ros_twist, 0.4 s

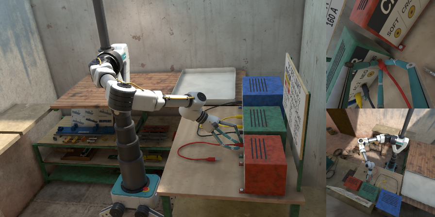R 688 -258 59, 76 6 -65, -65 -5 -76, 25, tips 0 -15 198, 17 12 200, -18 10 199. Base. Camera 723 -1508 867, -26 86 -43, 96 24 -11

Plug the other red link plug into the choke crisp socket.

twist: {linear: {x: -0.134, y: -0.051, z: 0.060}, angular: {x: -0.03, y: 0.10, z: -0.02}}
gripper: {position: 0.037}
thumb: {thumb_x: 0.000, thumb_y: -0.010, thumb_z: 0.003}
index: {index_x: 0.000, index_y: 0.000, index_z: 0.000}
middle: {middle_x: 0.000, middle_y: 0.000, middle_z: 0.000}
cmd_vel: {linear: {x: 0.000, y: 0.000}, angular: {z: 0.000}}
